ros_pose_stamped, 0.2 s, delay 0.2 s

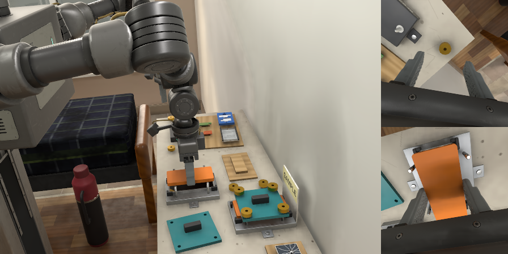R 471 -91 55, -1 0 -100, -6 100 0, 57. L 409 374 78, 0 0 -100, -57 82 0, 65. Camera 491 -902 592, -1 90 -44, 100 -3 -8
right_pose: {position: {x: 0.4706, y: -0.0908, z: 0.0554}, orientation: {x: 0.028, y: -1.000, z: -0.001, w: 0.003}}
right_gripper: {position: 0.0570}
left_pose: {position: {x: 0.4088, y: 0.3741, z: 0.0783}, orientation: {x: -0.296, y: 0.955, z: 0.002, w: 0.000}}
left_gripper: {position: 0.0651}

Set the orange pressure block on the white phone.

right_pose: {position: {x: 0.4709, y: -0.0898, z: 0.0485}, orientation: {x: 0.028, y: -1.000, z: 0.001, w: 0.001}}
right_gripper: {position: 0.0475}
left_pose: {position: {x: 0.4088, y: 0.3749, z: 0.0778}, orientation: {x: -0.296, y: 0.955, z: 0.002, w: 0.000}}
